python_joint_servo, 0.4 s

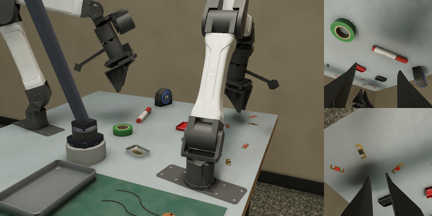R joints 11 29 82 65 82 -75, 459 -239 858, 4 15 -99, -100 7 -3, 29. L joints 42 -15 118 52 83 -11, 253 110 925, 24 -37 -90, 82 57 -2, 75. Camera -491 -579 1173, 78 54 -31, 57 -82 0
right.servo_j([0.196, 0.502, 1.428, 1.140, 1.430, -1.302])
right.gripper.move(0.029)
left.servo_j([0.737, -0.262, 2.059, 0.899, 1.455, -0.198])
left.gripper.move(0.075)

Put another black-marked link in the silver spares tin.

right.servo_j([0.113, 0.624, 1.305, 1.181, 1.427, -1.444])
